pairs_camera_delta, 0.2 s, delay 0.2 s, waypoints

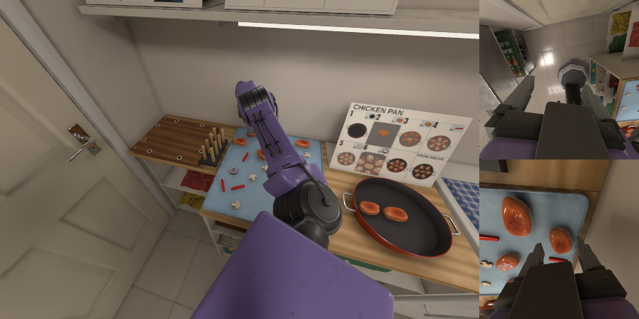R 58 -179 890, 17 66 73, 2 -75 66, 65. L -546 196 103, 0 66 75, 58 -61 54, 94. Base. Head -54 49. Camera 612, 0 -66 -75

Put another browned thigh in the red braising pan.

R: position x=+9 y=+2 z=-3 rotation rx=+0.3 ry=+0.5 rz=+0.6 | L: position x=+0 y=+0 z=+0 | base forward=+0 left=+0 turn_left=+0.0
